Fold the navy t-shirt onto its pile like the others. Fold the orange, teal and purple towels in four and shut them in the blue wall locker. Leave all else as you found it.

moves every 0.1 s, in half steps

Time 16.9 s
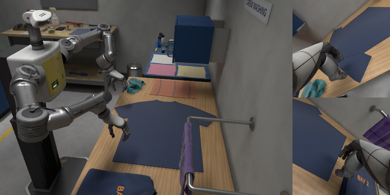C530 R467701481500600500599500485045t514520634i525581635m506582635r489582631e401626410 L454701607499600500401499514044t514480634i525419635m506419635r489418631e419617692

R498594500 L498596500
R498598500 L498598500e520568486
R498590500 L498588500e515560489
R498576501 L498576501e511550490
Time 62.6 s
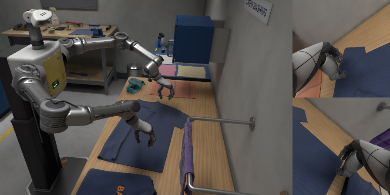C530 R501703475496600500599504490039t514523634i525578635m506579635r489579631e417624420 L537701585500600500401500511040t514477634i525421635m506421635r489421631e457622650

B528497500
R506504500 B536496500
B542495500
L498498500 B544495500
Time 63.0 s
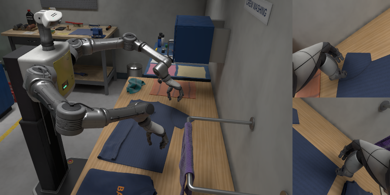C530 R518704472496600500599504490039t514523634i525578635m506579635r489579631e432624417 L554702581500600500401500511040t514477634i525421635m506421635r489421631e471622647

B543496500
B540496500
B535496500
B527497500
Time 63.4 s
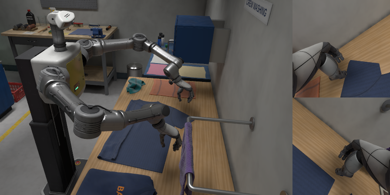C530 R534704468496600501599504490039t514523634i525578635m506579635r489579631e448624413 L570702578500600500401500511040t514477634i525421635m506421635r489421631e488622644

B517499500
B507500500
hold
hold
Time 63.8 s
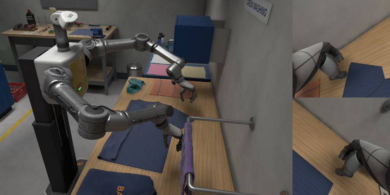C530 R536703468496600500599504490039t514523634i525578635m506579635r489579631e453624412 L572701577500600500401500511040t514477634i525421635m506421635r489421631e492622643

hold
hold
hold
hold
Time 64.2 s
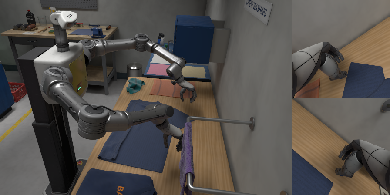C530 R537704468496600501599504490039t514523634i525578635m506579635r489579631e453624412 L572702577500600500401500511040t514477634i525421635m506421635r489421631e492622643

hold
hold
hold
R488504497500502500500t500503500i500499500m500498500r500498500 L504506499500502500500t500498500m500502500r500502500
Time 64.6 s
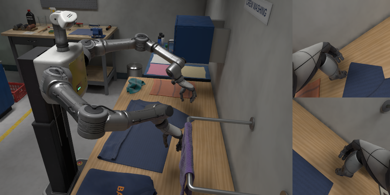C530 R536704468496600501599504490039t514523634i525578635m506579635r489579631e453624412 L572701577500600500401500511039t514477634i525421635m506421635r489421631e492622643

R477512494500504500500t501506500i500496500m500495500r500495500 L514516495500504500500t501495500i500504500m500505500r500505500
R459524490500508498500t501505500m500495500r500495500 L523528491500506500500m500505500
R446534486499510496500i500496500m500496500 L529540491500510500500m500504500r500504500
R444544486499510498500t500505499i500498500m500499500 L531550491500512498500t500501500i500499500m500501500
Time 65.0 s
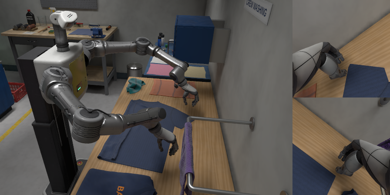C530 R527710465498600500599502484028t515529634i525574635m506573635r489574631e449626409 L578709575499600500401499517030t515472634i525425635m506427635r489426631e494628638

R452550488499512498500t500500499i500499500m500499500 L529554493500512498500t500495499i500502500m500502499
R463554493499512498500t500499500i500499500 L520558495500512498500t500501500i500500501m500501500
R472556495499512498500 L513560497499510498500t500501500i500499500
R484556498500508498500 L506560500499508498500t500495499i500503499m500502499
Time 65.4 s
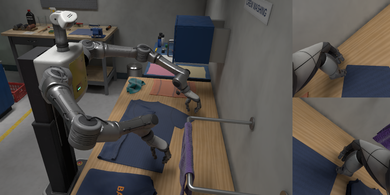C530 R520722464500600500597500475028t515528634i525573635m506573635r489574631e446632408 L583722574500600500403500524030t515472634i525425635m506428635r489427631e495638632

R494554500500504500500 L500556500t500500501i500502500m500499500
R498542501 L498542501t500499500i500501500m500501500
R498528501 L496528501t500495499i500503500m500501500
R496512501 Lt500501500i500501500m500499500
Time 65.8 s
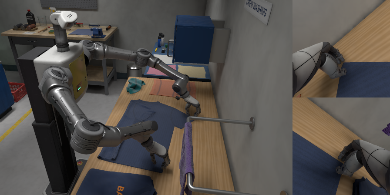C530 R520730463499600500597501474028t515528634i525572635m506572635r489574631e447638409 L583730574500600500403500526023t516468633i525428635m506429635r489427631e494645629

R498502501 L496502501m500499500
hold
Li500499500
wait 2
L496496499
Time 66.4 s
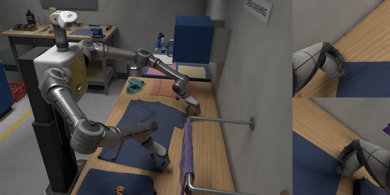C530 R520731463500600500597500474028t515528634i525572635m506572635r489574631e447638409 L583731574500600500403500525027t515471634i525427635m506428635r489427631e494645629

R500496502 L496494499
hold
hold
hold
R498510501 L498510501
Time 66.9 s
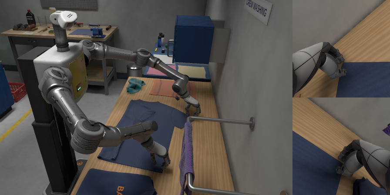C530 R521730464500600500597500474028t515528634i525572635m506572635r489574631e447638409 L583730574500600500403500525027t515471634i525427635m506428635r489427631e494645629

R498520501 L496522501
R498526501 L496526501
R498524500 L498524501
R498516500 L498514501
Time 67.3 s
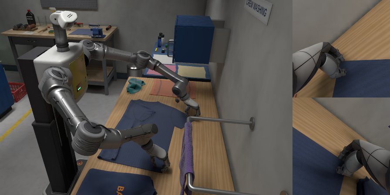C530 R521736464499600500597501474028t515528634i525572635m506572635r489574631e447642410 L583736574500600500403500526027t515471634i525427635m506428635r489427631e494649627

hold
L496502501
hold
Rt500502500i500499500m500499500r500498500 Lt500500501m500501501r500501500
R496504501t501505500i500496500m500495500r500495500 L494502500t501497500i500504500m500504500r500505500
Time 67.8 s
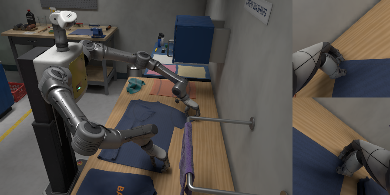C530 R520736464499600500597501474027t515528634i525572635m506572635r489573631e448642410 L583736574500600500403500525027t515471634i525427635m506428635r489427631e494649627

R493504502r500495500 L491502502t501496500
R491504502t501505500i500496500m500495500r500495500 L491502502t501496500i500504500m500505500r500505500
R491504502t501504500i500496500m500495500r500495500 L491502502i500504500m500504500r500505500
R493504502t501504500i500496500m500495500r500495500 L491502502t500497500i500504500m500504500r500505500
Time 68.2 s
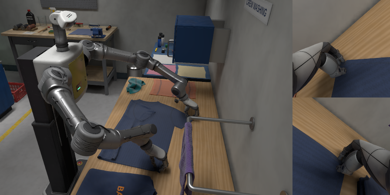C530 R519736464499600500597501474017t516533634i525567635m506566635r489567631e447642410 L582736574500600500403500526017t516466634i525432635m506433635r489433631e494649628

R493504502t501504500i500496500m500495500r500495500 L491502502t500497500i500504500m500505500r500505500
R491504502t501504500i500496500m500495500r500495500 L491502502t500497500i500504500r500505500
R491504502t501504500i500496500m500495500r500495500 L491502502i500504500m500504500r500505500
R491504504t501504500i500495500m500495500r500495500 L491502502t500498500i500504500m500505500r500505500
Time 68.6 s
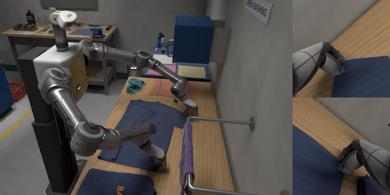C530 R518736464500600500597500474007t516538634i525562635m506560635r489560632e447642410 L580736575500600500403500525008t516462634i525437635m506438635r489440631e494648629

Ri500495500m500495500r500494500 L489502501t500498501i500505500r500505500
R493504502t500503500i500495500m500495500r500494500 Lt500498501i500505500m500505500r500505500
Rt501504501i500495500m500494500r500494500 Lt500497501i500505500m500505500r500505500
Rt501504500i500494499 Lt501496500i500505500m500505500r500504500
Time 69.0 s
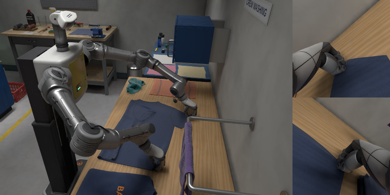C530 R518735464500600500597500474001t517540635i525558636m507556636r489553632e446642410 L580736575500600500403500526000t517459635i525442636m506444636r489446631e493647630

Ri500493499m500499499 Lt501495500i500505500m500505500
Rt501510497i499494498m500495498 Lt501494500i500506499
Rt503523491i497488495m499491495 Lt501497499i499503499m500502499
Rt504534484i495482491m499487493 Lt502483494i497510496m499507496
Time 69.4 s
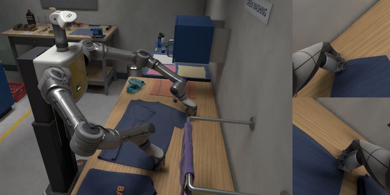C530 R517735464500600500597500474000t517540635i526555636m507556637r489551632e446642410 L580735575500600500403500526000t517459636i526445636m507445637r489448631e494647630

Rt505537482i495480490m499486493 Lt504470487i495517493m499511494
Rt505536483 Lt505462482i494521490m499514493
Rt505536483 Lt505462482
Rt505536483 Lt505463482i496522490
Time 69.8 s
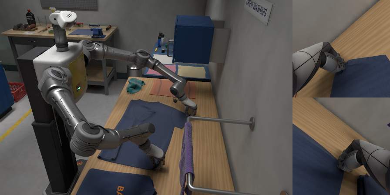C530 R517735464500600500597500474000t517541635i523555636m509555636r489551632e446642410 L580736575500600500403500526000t517456635i525445636m504449635r489449631e493648630

Rt505536483 Lt505465482
Rt505536482 Lt504465482
Rt505536482 Lt504466482i494520490
Rt505536482 Lt504466482
Rt505536483 L498502501t504466482
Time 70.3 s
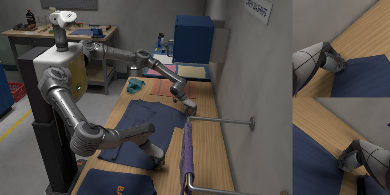C530 R517735465500600500597500474000t517541635i523556636m509555636r489551632e446642410 L579736575500600500403500526000t518455634i526447635m503449635r489449631e493648630

R498502500t505536483 L493496502t504466482
R496500501t505536482i497480490 L489488503t504466483
R491492502t505536482 L484472506t504467483
R489486501t505536482 L477456509t504467483
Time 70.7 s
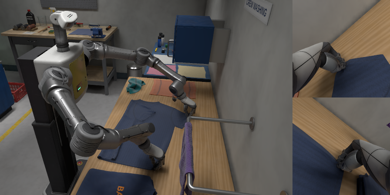C530 R517735465499600500597501474000t517541635i526554635m509556637r489551632e446641409 L577732576500600500403500525000t518454634i526447635m503449635r489449631e493645633

R487478503t505536483i495481491 L469446507t504467483
R486476505t505536483 L463442507t504467483
R484476504t505536483 L461444509t504467483
R484478504t505536483 L460446511t504467483
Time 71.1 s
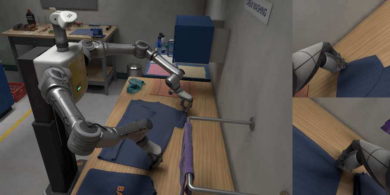C530 R514730465500600500597500474000t517541635i524555636m509556637r489551632e445639408 L570720577501600500403501525000t518454634i526447635m503449635r489449631e492635642

R484480504t505536483 L460450511t504467483
R484480504t505536483i496480491 L458450510t504467483
R484480504t505536483 L456454512t504467483
R482480506t505537483 L456456512t504467483
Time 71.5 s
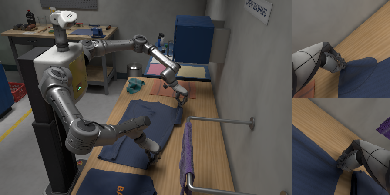C530 R511726466500600500597500474000t517541635i524554636m509555637r489551632e443636406 L562710580501600500403501525000t518453634i526447635m503449635r489449631e488627650

R480482505t505537482 L454456511t504467483
R480484505t505537482i496480490 L451458513t504467483
R482484506t505537482m496485492 L449460514t504467483
R480482505t505537482 L447460514t504467483
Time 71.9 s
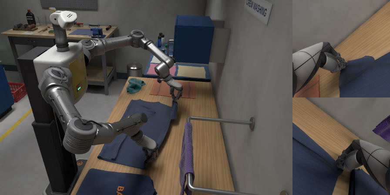C530 R507723467500600500597500474000t517542635i526554636m507555637r489551632e442634405 L552702582501600500403501525000t518453634i526447635m503449635r489449631e484620657

R478482505t505537482 L447462514t504467483
R478484507t505537482i494480491 L445464513t504467483
R478486507t505537482 L443466515t504467483
R478486505t505536482 L443468515t504467483
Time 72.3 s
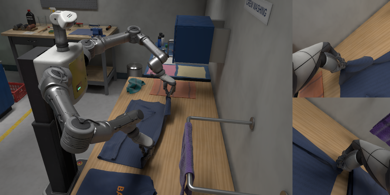C530 R503719468500600500597500474000t517542635i526554636m506553636r489551632e440633404 L540694585501600500403501525000t518453634i526447635m503449635r489449631e478614665

R478488505t505537482 L447472514t504467483
R480490505t505537482 L454476511t504467483
R486494505t505537482 L467484508t504467483
R491496504t505537482 L480492505t504467483
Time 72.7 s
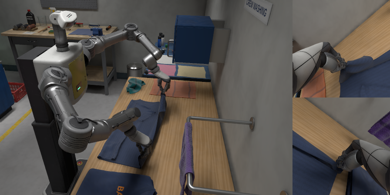C530 R499718469500600500597500474000t517542635i526554636m506553636r489551632e439632403 L532690588501600500403501525000t518453634i526447635m503449635r489449631e473611669

Rt505537482 L491496502t504467483
R498498500t505537482 Lt504467483
Rt505537482 Lt504467483
Rt505537482 Lt504467483
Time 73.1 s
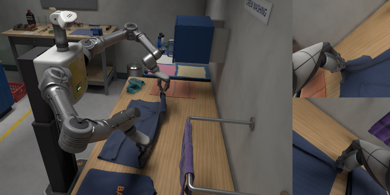C530 R499718469500600500597500474000t517542635i526554636m506553636r489551632e439632403 L531690588500600500403500525000t518453634i526447635m503449635r489449631e473610670

Rt505537482 Lt504467483
Rt505537482 L498498501t504467483
Rt505537482 Lt504467483
Rt505537482 Lt504467483
Rt505537482 Lt504467483
Rt505537482 Lt504467483
Rt505537482 Lt504467483
Rt505537482 Lt504467483
Rt505537482 Lt504467483
Rt505537482 Lt504467483
Rt505537482 Lt504467483
Rt505537482 L496500501t504467483
R496500501t505537482 L491502502t504467483
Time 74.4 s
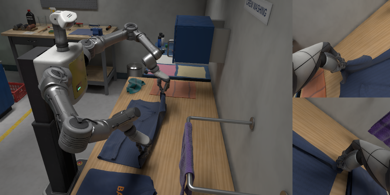C530 R499718469500600500597500474000t517542635i526554636m506553636r489551632e439632403 L531690588500600500403500525000t518453634i526447635m503449635r489449631e473610670

R491500502500500498500t505537482 L483506504t504467483
R486502505t505537482 L469514507499500498500t504467483
R482504506499500498500t505537482 L458522510499500496500t504467483
R478506507499500498500t505537482 L449528514500500494500t504467483
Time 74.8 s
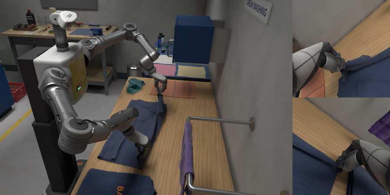C530 R497719470501600500597499474000t517542635i526554636m506553636r489551632e439633403 L526693589502600499403502526000t518453634i526447635m503449635r489449631e470612672

R476508504499502496500t505537482 L445532515500500494500t504467483
R476510506t505537482 L445534515499500496500t504467483
R478510505499500498500t505537482 L447536514499500496500t504470484m502509495
R478512505t505537482 L447536514499500496500t503472485e486520513
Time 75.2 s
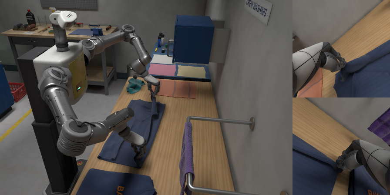C530 R493721471503600499596497474000t517542635i526554636m506553636r489551632e438635403 L515701592506600499404506526000t519449633i527445636m504454633r489450631e466616677

R478512505499500498500t505537482 L447536514499500496500t503472485e486520513
R480512505499500496500t505537482 L449538514500500494500t503472485e486526513
R480512505t505537482 L450538512498500493500t503472485
R480512505499500498500t505537482 L450540512498500493500t503472485
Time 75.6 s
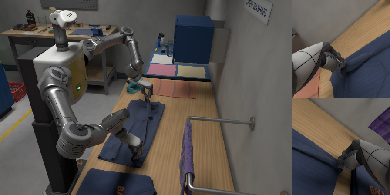C530 R489724472505600499596495474000t517542635i526554636m506553636r489551632e437638403 L504709595511599497404511525000t519449633i527445636m504454633r489450631e462621680

R482512506499500496500t505537482 L452540511t503472485
R484512504t505537482 L461534509499500496500t503472485
R487510503t505537482 L467528506499500496500t503473485
R489508501499500498500t505537482 L472526505499500496500t503473485e461560525
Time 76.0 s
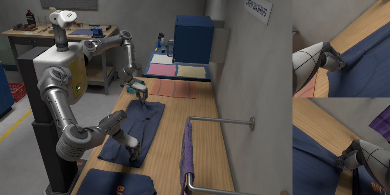C530 R486726473507600498596493474000t517542635i526554636m506553636r489551632e436641403 L496717597514599496404515525000t519449633i527444636m504455632r489450631e459628683

R489510501t505537482e505508503 L472524503499502496500t503473485e425598537
R489508503t505537482 L471524507t503473485e400618537
R489506503500500498500t505537482 L473524508499500496500t503473485e388622528
R489508503t505537482 L475526508t503473485e377626514
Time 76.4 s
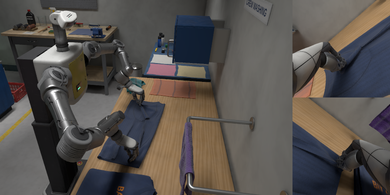C530 R484728474508600498596491474000t517542635i526554636m506553636r489551632e436643404 L491722598516599496405517526000t519449633i527444636m504456632r489450631e440651689

R489512501t505537482 L473528508497500495500t503473485e352638498
R489512501498500500500t505537482 L471532509498498493500t503473485e340638479
R491508502t505537482e513502507 L477526511500498494500t503473485e371602472
Rt505537482e522486510 L484518508t503473485e418562475
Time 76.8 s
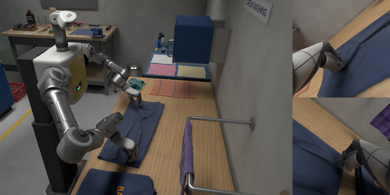C530 R482731474509600497596491474000t517542635i526554636m506553636r489551632e437645404 L485728600519598495405520525000t519448633i527444636m504456632r489450631e410676687

R500502500t505537482 Lt503473485e460530486
Rt505537482 L498502500500500498500t503473485
Rt505537482 Lt503473485
Rt505537482 L497498497t503473485
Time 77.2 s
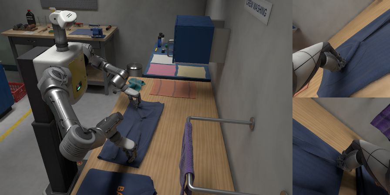C530 R482731474509600497596491474000t517542635i526554636m506553636r489551632e439643405 L485729601520598495405520525000t519448633i527444636m504456632r489450631e405680685

Rt505537482 Lt503473485
Rt505537482 Lt503473485
R498498500t505537482 Lt503473485
Rt505537482 L499500498t503473485
Rt505537482 Lt503473485
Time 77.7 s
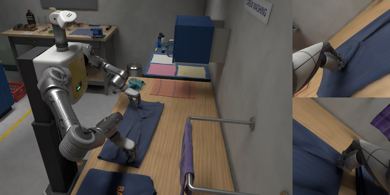C530 R482731474509600497596491474000t517542635i526554636m506553636r489551632e439643405 L485730600520598495405520525000t519448633i527444636m504456632r489450631e405680685

Rt505537482 Lt503473485
Rt505537482 Lt503473485
Rt505537482 Lt503473485
Rt505537482 L500498500t503473485
R504500499t505537482 Lt503473485
R509500496t505537482 L502500499t503473485
R514498495502500500500t505537482 L502500499t503473485
